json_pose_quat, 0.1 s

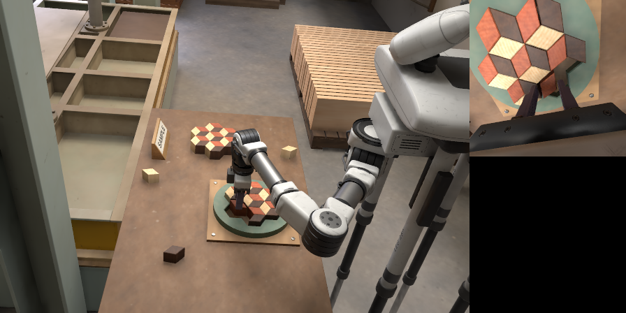R 597 6 62, 1 1 -100, -2 100 1, 40. Base. Camera 683 1073 1020, -4 -80 -59, -100 -1 9
{"arm": {"position": [0.597, 0.006, 0.062], "rotation": [0.003, -0.011, 1.000, 0.004], "gripper": 0.040}, "base": [0.000, 0.000, 0.000]}

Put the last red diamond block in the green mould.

{}
